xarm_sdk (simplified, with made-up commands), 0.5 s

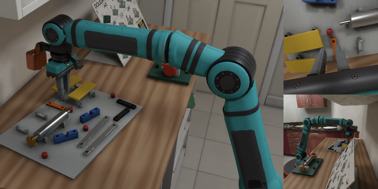R 827 91 92, 0 -1 -100, -4 100 -1, 21. Camera 91 934 807, 38 -74 -55, -87 -49 6
arm.set_servo_cartesian([827.0, 91.5, 92.4, -179.6, 0.0, -177.6])
arm.set_gripper_position(165)

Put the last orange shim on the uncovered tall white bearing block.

arm.set_servo_cartesian([831.7, 99.6, 47.1, -179.7, -0.2, -176.8])
